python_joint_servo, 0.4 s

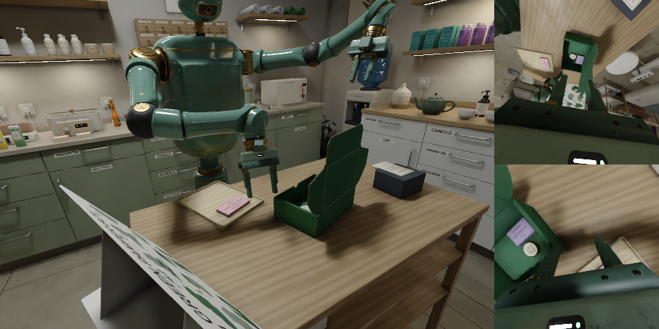R joints 64 30 -78 95 79 -108 -56, 513 -165 112, 28 -16 -95, -45 -89 2, 67. L joints 95 29 -61 51 142 -127 -20, 602 219 398, 0 -46 -89, 100 0 0, 35. Torso joints 384. Camera 922 -598 444, -68 63 -38, 70 72 -5
right.servo_j([1.115, 0.526, -1.359, 1.655, 1.372, -1.879, -0.982])
right.gripper.move(0.067)
left.servo_j([1.651, 0.513, -1.072, 0.894, 2.485, -2.208, -0.342])
left.gripper.move(0.035)
torso.move(0.384)

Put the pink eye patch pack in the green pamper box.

right.servo_j([1.096, 0.518, -1.469, 1.799, 1.574, -2.200, -0.069])
right.gripper.move(0.077)
